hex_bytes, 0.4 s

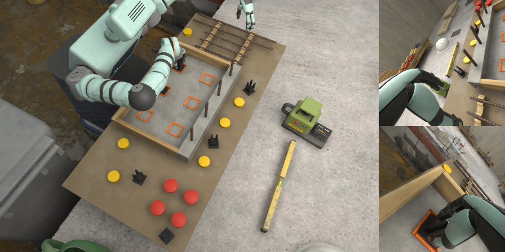R -48 983 858, -4 100 -8, 47 9 88, 25, tips 13 18 105, 17 56 106, 3 56 105. L 228 800 924, 0 100 -1, -45 1 89, 66, tips 13 0 105, 18 -78 105, 3 -79 105. Base. Camera 1217, 0 88 47, 100 0 0

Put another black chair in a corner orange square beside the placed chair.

7FB7D266E80080080076D7FD76D8028028AF8037FE89F8048CF4CDA5F91A7F87685118007DC8087FF800803800811802800800800
